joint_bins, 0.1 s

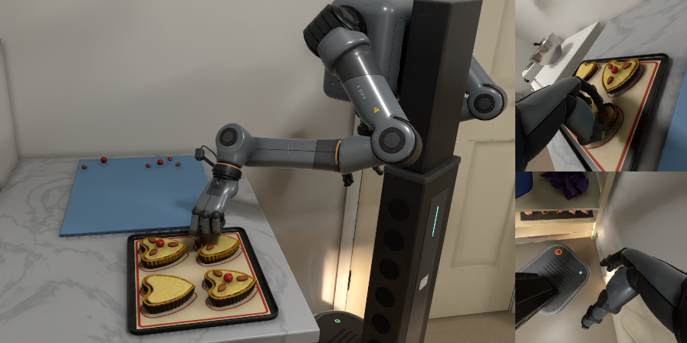R joints -55 11 -25 136 1 -76 1, 151 -183 782, -54 4 -84, 83 20 -52, 96, tips 17 -13 122, 29 106 123, 6 107 125, -18 107 121. L joints -53 13 14 129 -12 -85 97, 127 525 850, 0 -1 -100, 34 -94 0, 1, tips 17 -32 107, 25 -55 109, 6 -45 65, -13 -42 58. Torso joints 727. Base. Camera -616 1225 1432, 60 -70 -38, -75 -67 4

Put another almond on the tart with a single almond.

128 128 128 128 128 128 128 255 128 128 128 128 128 128 128 128 128 128 128 128 128 128 128 128 128 128 128 0 127 130 128 128 126 130 128 128 129 128 129 129 128 128 128 128
